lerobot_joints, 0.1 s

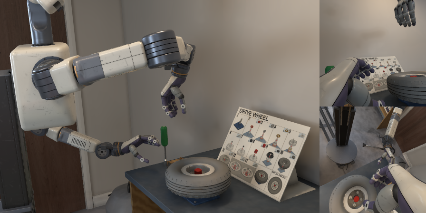R joints 105 27 -105 93 119 -75 -71, 498 -71 1193, 23 -26 -94, -62 70 -34, 39, tips 15 19 125, 21 73 126, 4 74 126, -12 75 121, -28 77 109. L joints -19 32 -26 101 30 27 19, 436 139 972, 66 -62 -43, -63 -13 -77, 70, tips 15 -5 124, 21 -90 125, 4 -89 125, -13 -90 121, -27 -88 109. Torso joints 880. Base. Camera 85 -1429 1562, 24 94 -24, 96 -26 -6
{"right_j1.pos": 105.1, "right_j2.pos": 26.7, "right_j3.pos": -105.2, "right_j4.pos": 93.4, "right_j5.pos": 119.1, "right_j6.pos": -75.1, "right_j7.pos": -70.9, "right_grip.pos": 41, "right_thumb_x.pos": 15.0, "right_thumb_y.pos": 19.3, "right_thumb_z.pos": 124.6, "right_index_x.pos": 20.7, "right_index_y.pos": 73.5, "right_index_z.pos": 125.7, "right_middle_x.pos": 3.8, "right_middle_y.pos": 73.8, "right_middle_z.pos": 125.6, "right_ring_x.pos": -12.2, "right_ring_y.pos": 74.8, "right_ring_z.pos": 121.4, "right_little_x.pos": -27.8, "right_little_y.pos": 76.6, "right_little_z.pos": 109.3, "left_j1.pos": -19.2, "left_j2.pos": 31.7, "left_j3.pos": -25.5, "left_j4.pos": 101.3, "left_j5.pos": 29.6, "left_j6.pos": 27.2, "left_j7.pos": 18.5, "left_grip.pos": 72, "left_thumb_x.pos": 15.1, "left_thumb_y.pos": -4.9, "left_thumb_z.pos": 123.9, "left_index_x.pos": 21.3, "left_index_y.pos": -89.6, "left_index_z.pos": 125.2, "left_middle_x.pos": 4.1, "left_middle_y.pos": -89.2, "left_middle_z.pos": 125.3, "left_ring_x.pos": -12.7, "left_ring_y.pos": -90.2, "left_ring_z.pos": 121.5, "left_little_x.pos": -26.8, "left_little_y.pos": -88.0, "left_little_z.pos": 109.5, "t1.pos": 879.8, "forward.pos": 0.0, "left.pos": 0.0, "turn_left.pos": 0.0}

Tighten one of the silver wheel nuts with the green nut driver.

{"right_j1.pos": 105.0, "right_j2.pos": 26.7, "right_j3.pos": -105.2, "right_j4.pos": 93.4, "right_j5.pos": 119.1, "right_j6.pos": -75.0, "right_j7.pos": -70.8, "right_grip.pos": 40, "right_thumb_x.pos": 15.0, "right_thumb_y.pos": 19.2, "right_thumb_z.pos": 124.3, "right_index_x.pos": 20.7, "right_index_y.pos": 73.4, "right_index_z.pos": 125.7, "right_middle_x.pos": 3.8, "right_middle_y.pos": 74.2, "right_middle_z.pos": 125.7, "right_ring_x.pos": -12.3, "right_ring_y.pos": 74.9, "right_ring_z.pos": 121.4, "right_little_x.pos": -27.7, "right_little_y.pos": 76.7, "right_little_z.pos": 109.2, "left_j1.pos": -21.6, "left_j2.pos": 23.7, "left_j3.pos": -21.5, "left_j4.pos": 96.4, "left_j5.pos": 34.5, "left_j6.pos": 36.0, "left_j7.pos": 20.8, "left_grip.pos": 73, "left_thumb_x.pos": 15.2, "left_thumb_y.pos": -4.6, "left_thumb_z.pos": 123.9, "left_index_x.pos": 21.2, "left_index_y.pos": -89.6, "left_index_z.pos": 125.2, "left_middle_x.pos": 4.1, "left_middle_y.pos": -89.1, "left_middle_z.pos": 125.2, "left_ring_x.pos": -12.7, "left_ring_y.pos": -90.1, "left_ring_z.pos": 121.5, "left_little_x.pos": -27.5, "left_little_y.pos": -91.3, "left_little_z.pos": 108.3, "t1.pos": 879.8, "forward.pos": 0.0, "left.pos": 0.0, "turn_left.pos": 0.0}
